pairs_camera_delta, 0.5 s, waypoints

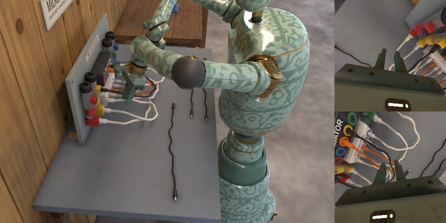R -88 -223 1449, -24 53 81, 79 -39 48, 24. L -154 -48 1237, -33 81 48, -44 -58 69, 24. Base. Camera 983, 1 -77 -64

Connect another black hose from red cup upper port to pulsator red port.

R: position x=+100 y=+37 z=-4 rotation rx=-0.6 ry=+27.2 rz=+22.4 | L: position x=+76 y=+90 z=-67 rotation rx=-0.1 ry=-21.9 rz=-18.5
